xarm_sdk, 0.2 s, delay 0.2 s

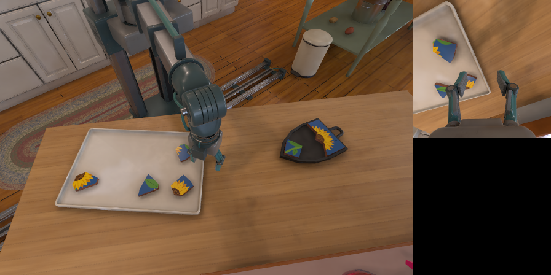R 777 -206 91, 0 1 -100, 87 49 1, 62. Camera 1006 -381 627, -45 35 -82, 62 78 -1
arm.set_servo_cartesian([777.5, -205.5, 91.4, 179.5, -0.2, 119.5])
arm.set_gripper_position(546)

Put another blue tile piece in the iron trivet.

arm.set_servo_cartesian([720.4, -331.5, 69.4, 180.1, 0.2, 120.9])
